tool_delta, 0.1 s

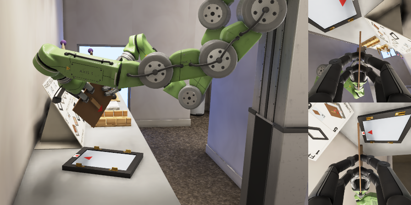R -184 254 1288, -49 68 -55, 86 27 -44, 0, tips 19 -6 146, 18 7 146, -18 7 146, -18 -6 146. L -238 252 1180, 23 56 80, -86 -27 43, 0, tips 18 6 146, 18 -7 146, -18 -7 146, -18 6 146. Base. Camera 510, 1 23 97, 100 -4 0

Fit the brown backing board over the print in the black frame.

R500500500500500500500t500498500i500502500m500502501r500498501 L500500499500500500500t500477485i500534477m500535476r500468478 B500500500
